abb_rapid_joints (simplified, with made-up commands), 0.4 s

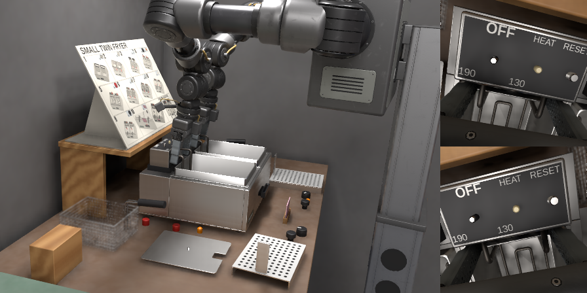R joints 92 9 -119 93 -60 -8 -15, 535 -89 956, 15 2 -99, 15 -99 0, 86. L joints 93 7 -120 97 -61 -9 8, 510 84 953, 14 2 -99, 15 -99 0, 86. Torso joints 866. Base. Camera -103 1235 1378, 37 -88 -29, -91 -41 6
T_ROB_R: MoveAbsJ [91.9,9.4,-118.6,93.2,-59.5,-8.0,-15.1], v10, fine, tool0;
T_ROB_R: g_MoveTo 86.5;
T_ROB_L: MoveAbsJ [92.8,6.7,-120.4,97.0,-61.1,-9.0,7.8], v10, fine, tool0;
T_ROB_L: g_MoveTo 86.5;
Set_torso [865.6];
Set_base [0.0,0.0,0.0];

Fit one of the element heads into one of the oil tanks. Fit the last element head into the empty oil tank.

T_ROB_R: MoveAbsJ [96.4,10.6,-116.0,98.2,-63.0,-5.8,-11.7], v100, fine, tool0;
T_ROB_L: MoveAbsJ [92.9,6.7,-120.4,97.0,-61.1,-9.0,7.9], v10, fine, tool0;
Set_base [-0.1,0.0,0.0];
